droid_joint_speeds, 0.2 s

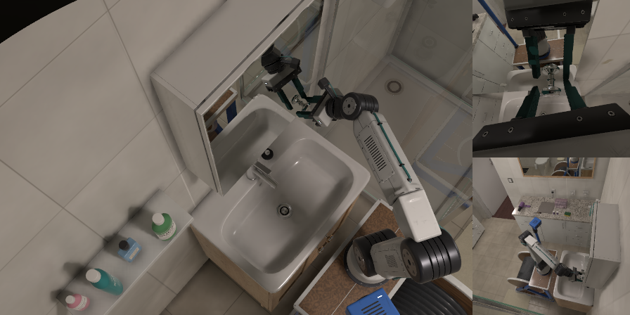R joints 31 -18 116 36 51 -54, 677 -183 1268, 70 10 -71, 14 -99 0, 48. Camera 298 462 2695, 28 -25 -93, -75 -66 -5

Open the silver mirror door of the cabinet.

[0.00, 0.00, 0.00, 0.00, 0.00, 0.00, 0.93]
